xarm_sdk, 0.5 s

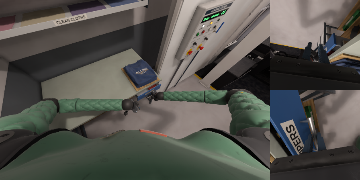R 640 -197 708, 47 29 -84, -71 -44 -55, 15. L 443 -30 856, 27 -42 -87, 85 53 0, 22. Base. Head 0 58. Camera 130 -2 1665, 52 0 -85, 0 -100 0
right.set_servo_cartesian([639.5, -197.1, 707.9, -146.7, 0.1, -58.1])
right.set_gripper_position(112)
left.set_servo_cartesian([443.1, -30.2, 856.3, 179.9, 30.1, 121.9])
left.set_gripper_position(170)
base.move(0.0, 0.0, 0.0)
head.move(-0.1, 58.0)

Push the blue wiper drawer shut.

right.set_servo_cartesian([664.0, -181.8, 708.3, -146.3, -0.1, -58.1])
right.set_gripper_position(108)
left.set_servo_cartesian([443.2, -30.2, 856.3, 179.9, 30.1, 121.9])
head.move(-0.2, 57.9)
